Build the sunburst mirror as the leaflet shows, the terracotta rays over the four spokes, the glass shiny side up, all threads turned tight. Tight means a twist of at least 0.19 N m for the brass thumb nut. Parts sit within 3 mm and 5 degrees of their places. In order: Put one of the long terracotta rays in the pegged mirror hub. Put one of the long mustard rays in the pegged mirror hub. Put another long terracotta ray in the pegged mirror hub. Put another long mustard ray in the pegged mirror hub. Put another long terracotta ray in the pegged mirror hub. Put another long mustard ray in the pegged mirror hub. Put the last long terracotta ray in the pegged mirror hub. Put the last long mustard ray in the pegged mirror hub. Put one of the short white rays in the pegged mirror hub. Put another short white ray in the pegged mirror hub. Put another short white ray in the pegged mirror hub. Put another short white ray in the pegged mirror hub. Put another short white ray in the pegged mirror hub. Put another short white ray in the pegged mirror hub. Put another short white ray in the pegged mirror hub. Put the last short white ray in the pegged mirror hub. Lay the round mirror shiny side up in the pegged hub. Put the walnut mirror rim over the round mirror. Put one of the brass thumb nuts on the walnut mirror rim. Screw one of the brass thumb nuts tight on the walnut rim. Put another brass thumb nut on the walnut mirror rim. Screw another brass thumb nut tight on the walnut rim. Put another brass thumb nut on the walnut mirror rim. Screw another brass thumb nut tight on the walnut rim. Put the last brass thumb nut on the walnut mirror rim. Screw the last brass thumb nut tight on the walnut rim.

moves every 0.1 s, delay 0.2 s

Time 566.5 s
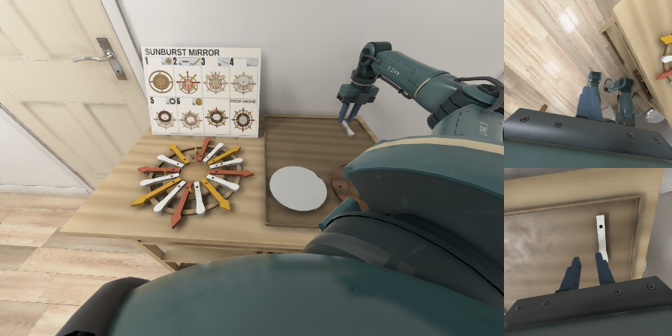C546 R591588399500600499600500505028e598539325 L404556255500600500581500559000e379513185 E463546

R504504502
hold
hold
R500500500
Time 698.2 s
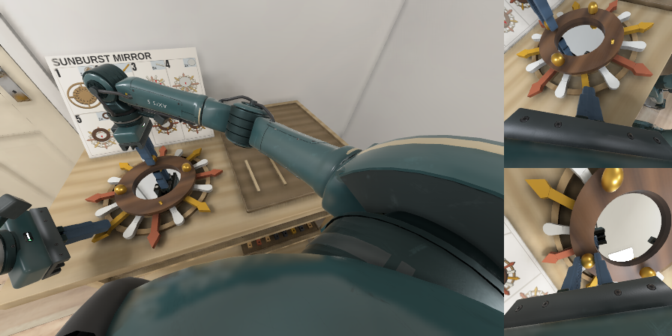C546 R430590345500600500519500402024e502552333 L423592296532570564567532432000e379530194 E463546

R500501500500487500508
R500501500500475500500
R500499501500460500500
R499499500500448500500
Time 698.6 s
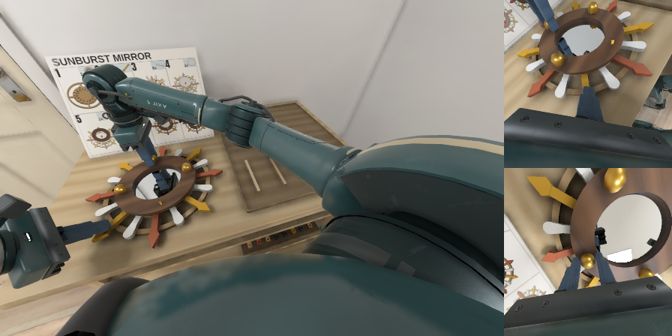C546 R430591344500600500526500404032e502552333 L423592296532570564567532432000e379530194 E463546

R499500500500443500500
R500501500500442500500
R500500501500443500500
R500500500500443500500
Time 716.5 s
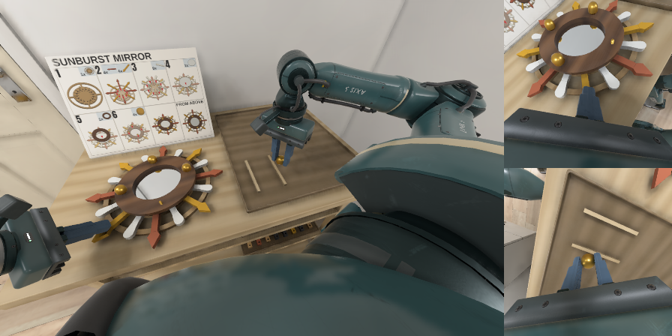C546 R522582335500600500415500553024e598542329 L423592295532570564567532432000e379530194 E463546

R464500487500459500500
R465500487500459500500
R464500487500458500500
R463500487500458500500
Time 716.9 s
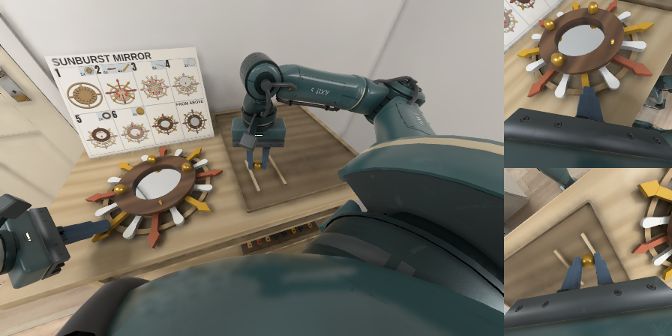C546 R506582329500600500400500492024e580544340 L423592295532570564567532432000e379530194 E463546

R462500486499458500500e458495511
R461500486499458500500e458488508
R460499486500458500500
R458499485500458501500e453493502
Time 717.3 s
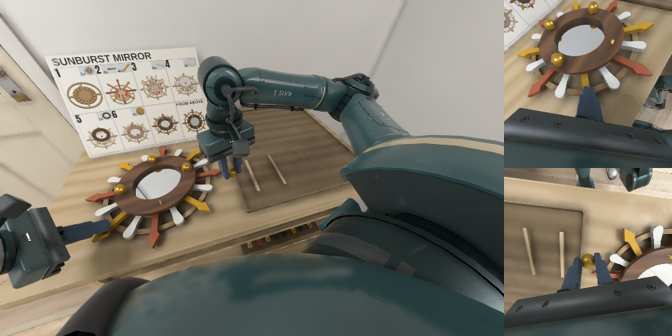C546 R490582323501600500426500433024e561544347 L423592295532570564567532432000e379530194 E463546

R455500483500458501500e452489498
R452500482500459501500e450491495
R451501482500462500500
R453502483500468500500 L500503499
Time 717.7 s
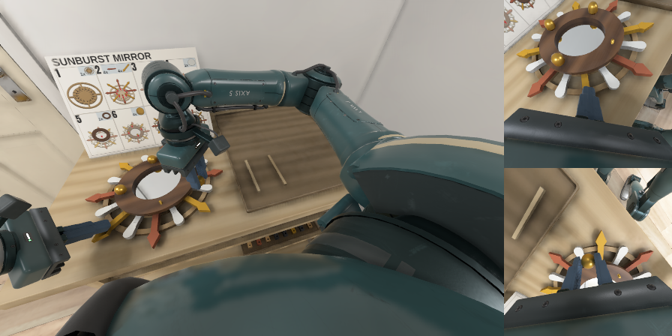C546 R470582316500600500480500402024e540540348 L423592295531570564567532432000e379530194 E463546

R463504487500479501500
R475505491500489501500 L500504499
R486505496
R493503498500499500500
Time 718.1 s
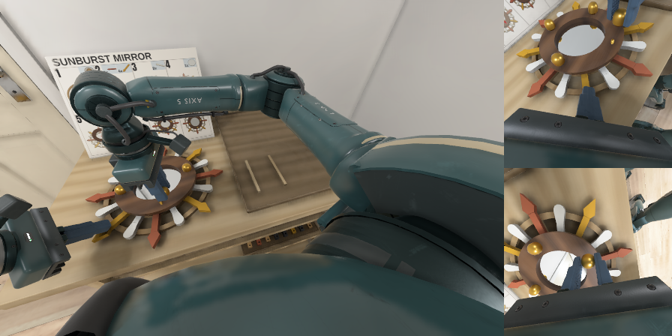C546 R453584309500600500521500402024e520540343 L423592296532570564567531432000e379530194 E463546

hold
hold
hold
hold
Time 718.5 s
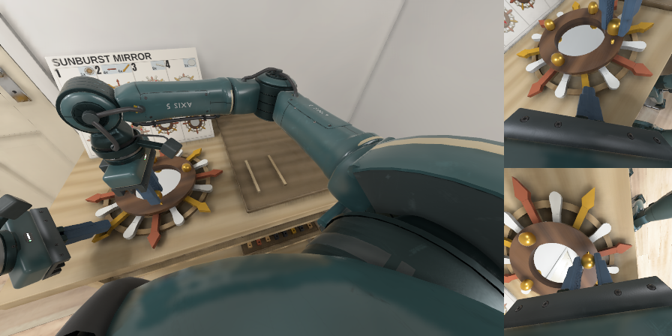C546 R450585308500600500523500403024e516540342 L423592295532570564567532432000e379530194 E463546

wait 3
R498505500
R497509499
R498509499
R499507500
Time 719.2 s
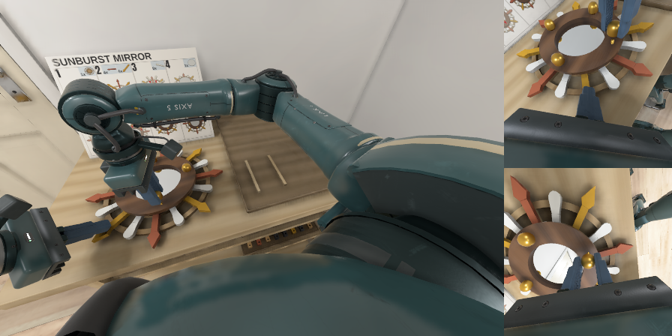C546 R449586308501600500523500403024e516541342 L423592295532570564567532432000e379530194 E463546

R499506500
R499505500499500500500
R499505500
hold
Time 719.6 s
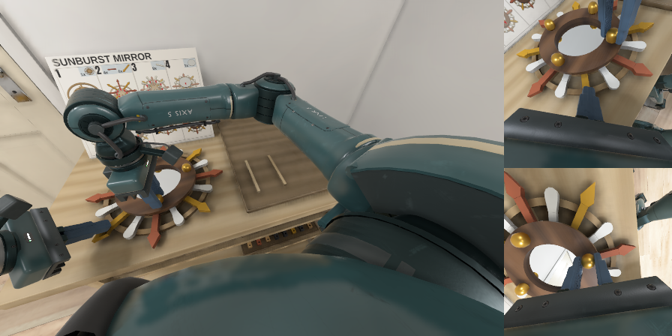C546 R449588308500600500523500403024e515542341 L423592296531570564567532432000e379530194 E463546

hold
R500502500
R500498500
R500493500
R500489500
R499492500
R499495500
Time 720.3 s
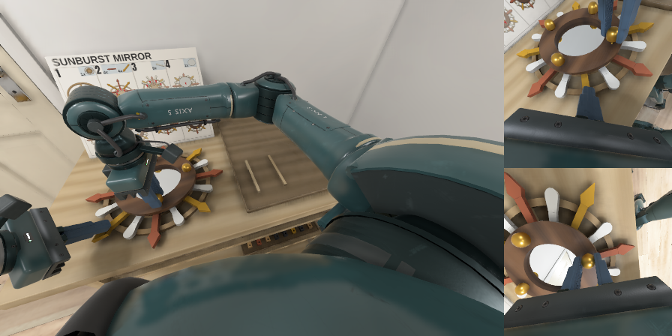C546 R449587308500600499523499403024e516542341 L423592295532570564567532432000e379530194 E463546

hold
hold
hold
hold
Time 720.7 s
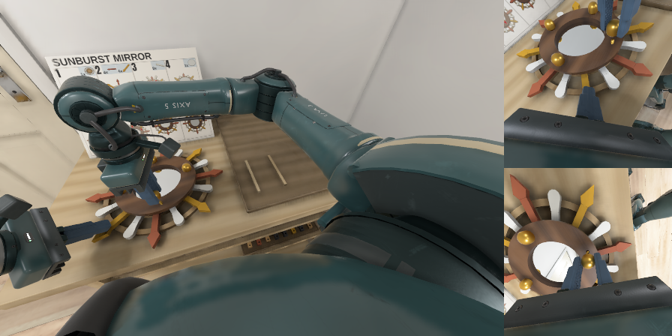C546 R449585308500600499523499403024e515540341 L423592295532570564567532432000e379530194 E463546

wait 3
R501505501
R502509501
R501509501
R500508501
R500507501
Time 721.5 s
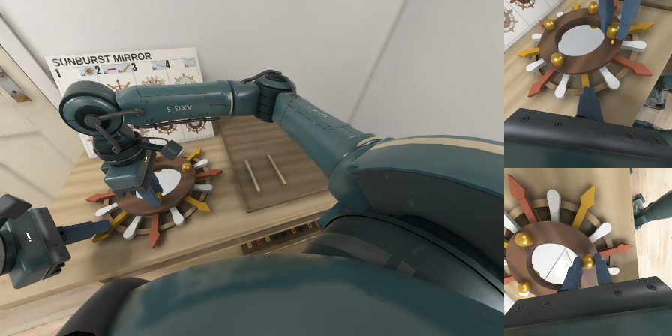C546 R449587308501600499523499403024e516541342 L423592296532570564567532432000e379530194 E463546

R500505500
R500503500501500500500
hold
hold
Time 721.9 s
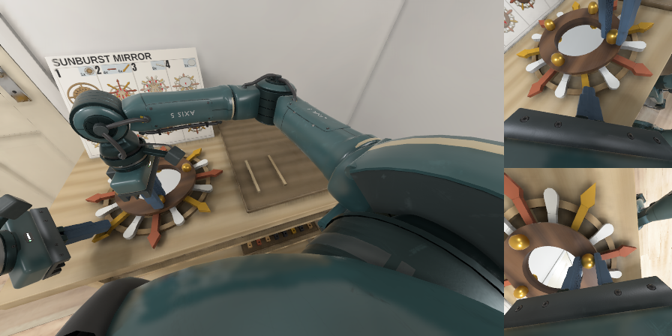C546 R449589308500600499523499403024e516543342 L423592296532570564567532432000e379530194 E463546

R500500500500500500500
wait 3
R500501500500512500500
R500501500500526500500
R500501500500541500500
R500501501500552500500
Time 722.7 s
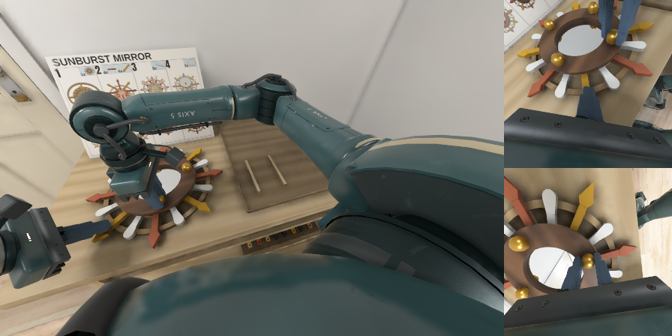C546 R449589308500600499516499401024e516543342 L423592295532570564567532432000e379530194 E463546

R500501501500557500500
R500501501501558500500
R500501501500558499500
R500501501500558499500
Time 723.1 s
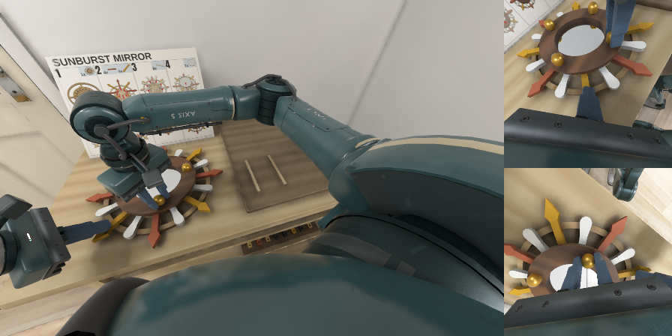C546 R449589308500600499447499415024e516543342 L423592296532570564567532432000e379530194 E463546

R500501502501558499500
R500501502501557500500
R501501502500558499500
R501501502500558499500
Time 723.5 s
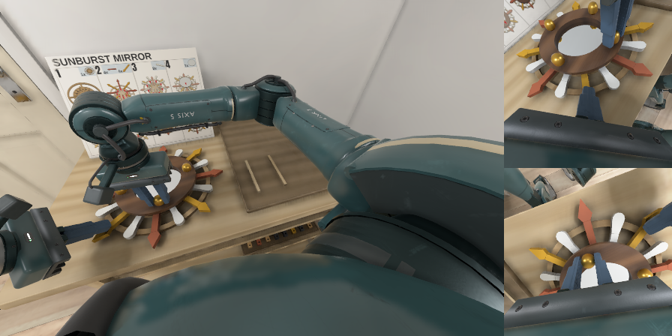C546 R449590308500600499401500487024e516543342 L423592296532570564567532432000e379530194 E463546

R501501502501558499500
R501502502500558499500
R502502501500558499500
R502502501500558499500
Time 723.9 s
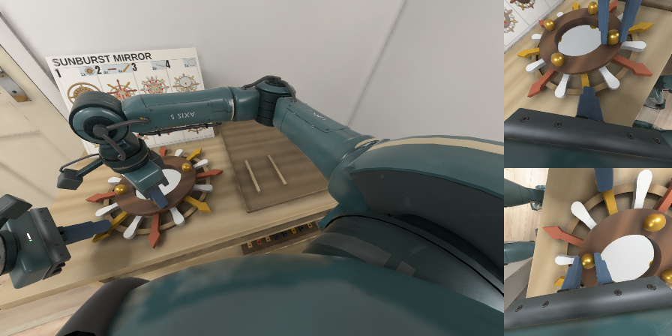C546 R449590308500600499426500568024e516544342 L423592296532570564567532432000e379530194 E463546

R502502501500558499500
R502502501500558499500
R502502500499558499500
R502502500499558499500
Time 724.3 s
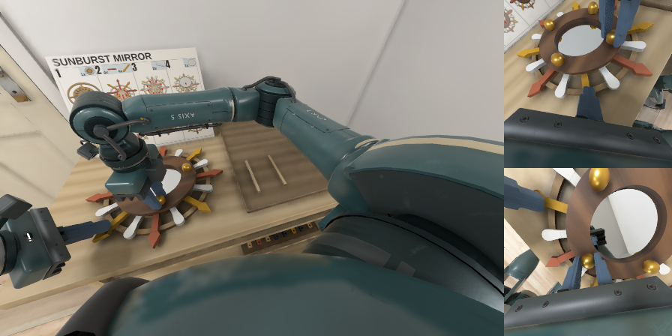C546 R449590308499600500505500600024e516544342 L423592296532570564567532432000e379530194 E463546

R502502500499557499500
R502502500499557499500
R502502500499558499500
R501502499499558499500
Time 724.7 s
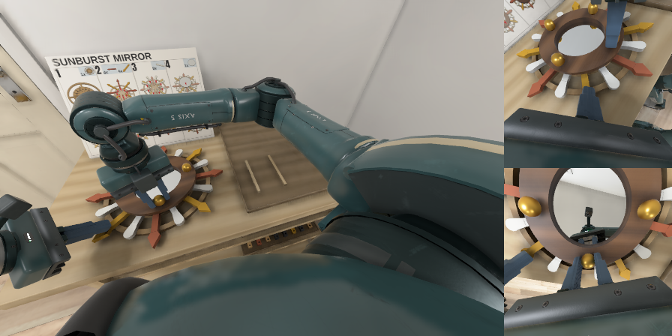C546 R449590308499600500580500560024e516545342 L423592296532570564567532432000e379530194 E463546

R501502499499558499500
R501502499500556500500
R501502499500545500500
R500502500499532499500
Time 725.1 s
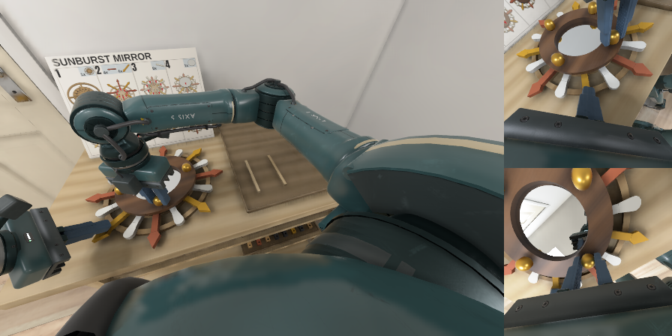C546 R449590308500600500597500477024e516545341 L423592296532570564567532432000e379530194 E463546

R500502500499518499500
hold
hold
R500500500500500500500
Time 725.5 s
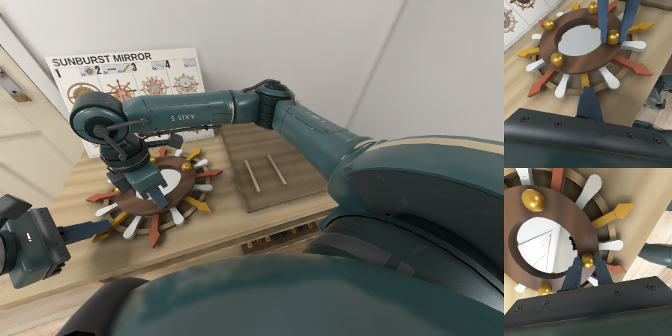C546 R449590308500600500573500432024e516546341 L423592296532570564567532432000e379530194 E463546

hold
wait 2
R500501500500487500510
R500502500500473500508
R500501500500459500500
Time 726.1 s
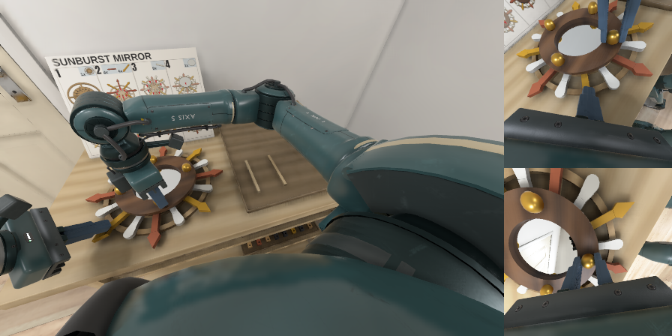C546 R449590308500600500573500431024e516546341 L423592296532570564567532432000e379530194 E463546

R500500500500448500500
R500500500500443500500
R500500500500443500500
R499500500500443500500
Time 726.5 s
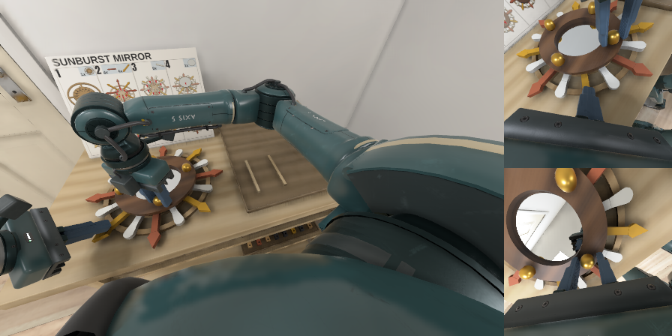C546 R449590308500600500599500483032e516545341 L423592295532570564567532432000e379530194 E463546

R499501500500442500500
R500501500500442500500
R500500500500442500500
R500500500500442500500
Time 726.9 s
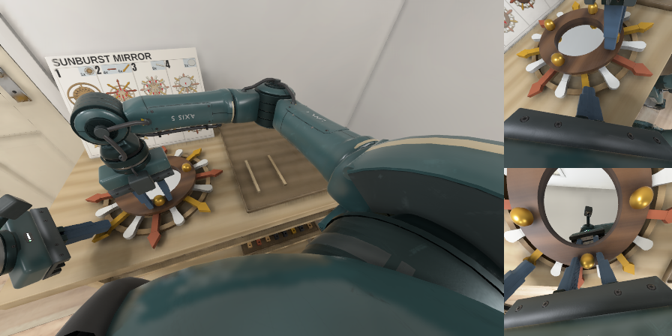C546 R449590308500600500576500565032e516545341 L423592296532570564567532432000e379530194 E463546

R500500500500442500500
R500500500500442500500
R500500500500442500500
R499500500500443500500
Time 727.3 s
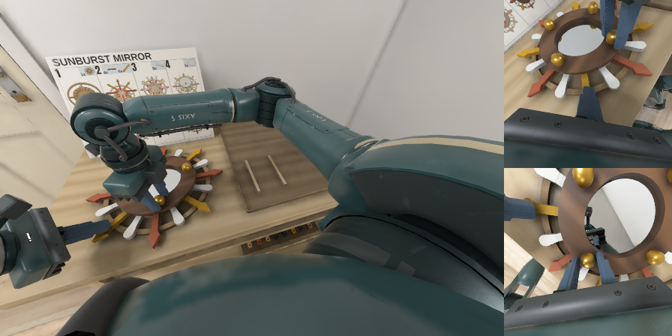C546 R449590308500600500499500600032e516544342 L423592296532570564567532432000e379530194 E463546

R499500500500443500500
R500500500500442500500
R500501501500442500500
R500501501500442500500
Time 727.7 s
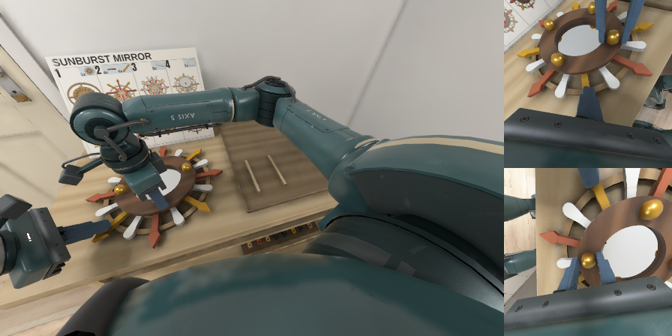C546 R449590308500600500423500563032e516544342 L423592296532570564567532432000e379530194 E463546

R500500500500442500500
R500500500500442500500
R499500500500443500500
R499500500500443500500
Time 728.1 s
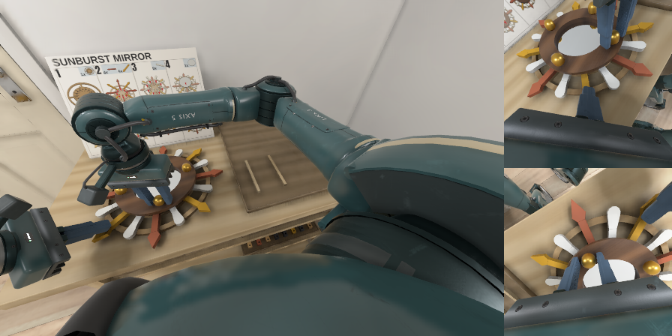C546 R449590308500600500402500480032e516544342 L423592295532570564567532432000e379530194 E463546

R500500500500442500500
R500500500500442500500
R500500500500444500485
R500500500500454500500
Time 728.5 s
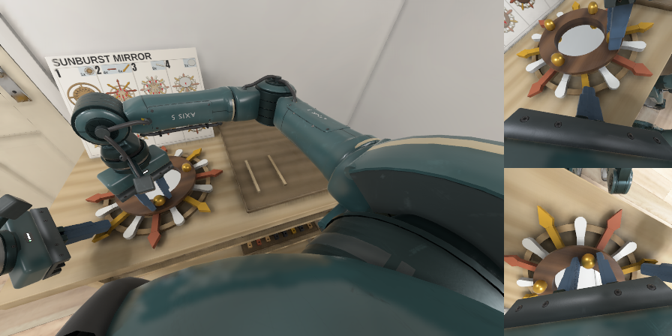C546 R449590308500600499452499412032e516543342 L423592296532570564567532432000e379530194 E463546

R500500501500469500500
R500500500500495500500
R500500500501520500500
R500500500500539500500
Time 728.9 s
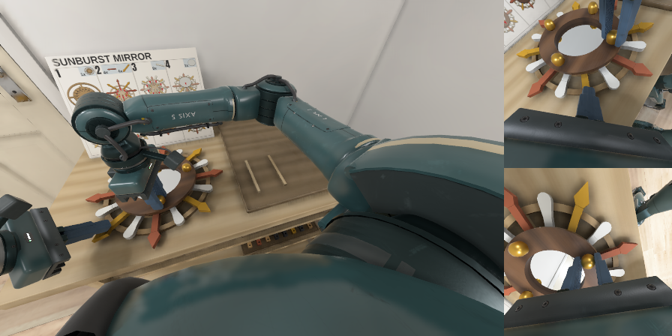C546 R449590308500600499518499402024e516543342 L423592296532570564567532432000e379530194 E463546

R500501501500552500490
R500501501500557499500
R500501501500558499500
R500501501500558500500
